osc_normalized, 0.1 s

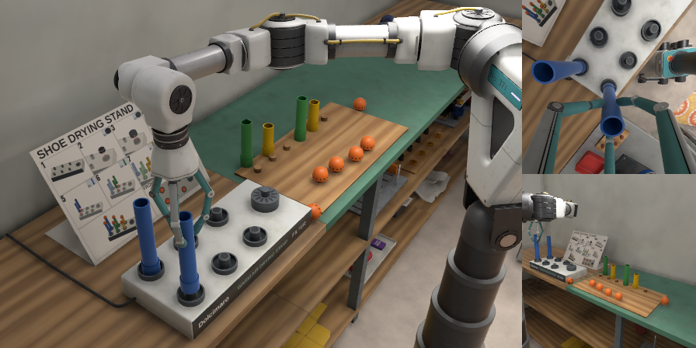R 627 -1 1052, -3 4 -100, -80 60 4, 26, tips 0 -15 199, 17 11 199, -20 13 199. Base. Camera 578 773 1742, -10 -80 -58, -99 12 1

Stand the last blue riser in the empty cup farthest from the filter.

[0.001, 0.001, -0.013, 0.000, 0.000, 0.000, 0.87, 0.000, 0.000, 0.000, 0.000, 0.000, 0.000, 0.000, 0.000, 0.000, 0.000, 0.000, 0.000]
